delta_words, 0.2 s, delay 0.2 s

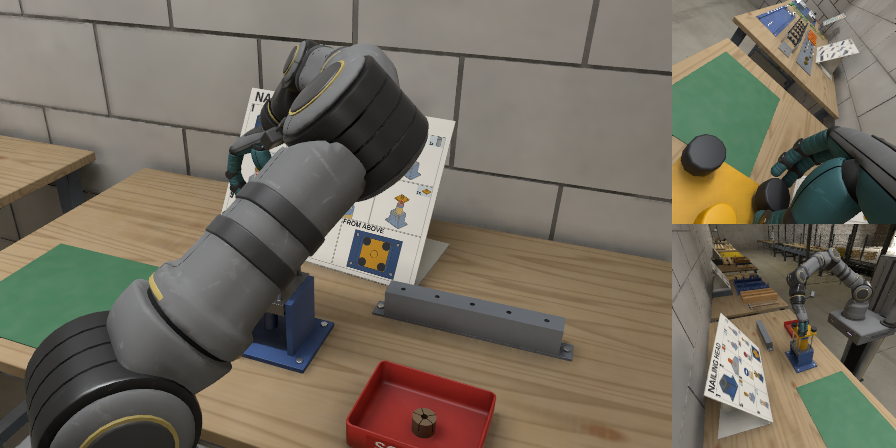R -116 381 806, 1 100 1, -81 1 58, 31, tips 13 17 104, 20 62 106, 6 61 106. Base. Camera 605, 0 47 88, 100 0 0

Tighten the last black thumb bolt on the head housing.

R right 2 down 2 tipnear 1 ccw 54 tipleft 1 close 1t501500500i500500500m500499500 B500500500
